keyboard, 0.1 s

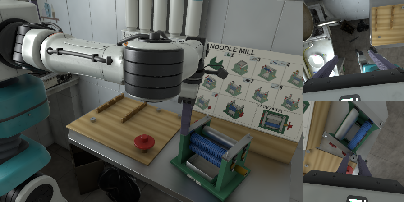R 121 408 583, 0 100 0, -30 0 -96, 33. L -524 172 959, 0 100 0, 87 0 -49, 128. Base. Camera 578, 1 47 88, 100 -2 0

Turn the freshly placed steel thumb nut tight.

R> q13
